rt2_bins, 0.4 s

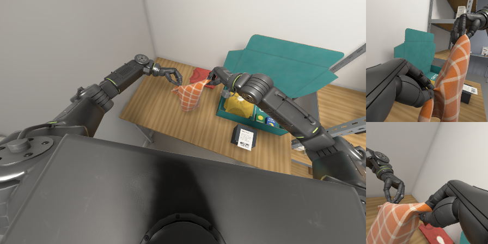R 492 -29 1168, 16 48 -86, 84 40 38, 0, tips 11 37 104, 19 41 105, 5 42 106, -10 38 102, -23 40 92. L 532 110 1080, -49 -65 -58, -62 73 -29, 0, tips 12 -38 102, 17 -47 105, 3 -45 104, -11 -41 102, -23 -43 92. Base. Camera 113 11 1575, 40 7 -91, 18 -98 0

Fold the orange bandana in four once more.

0 128 129 141 130 116 115 255 128 127 129 128 128 128 128 128 128 128 128 128 128 128 128 129 128 119 123 138 135 255 128 128 128 128 128 128 128 128 128 128 128 128 128 128 128 128 128 128
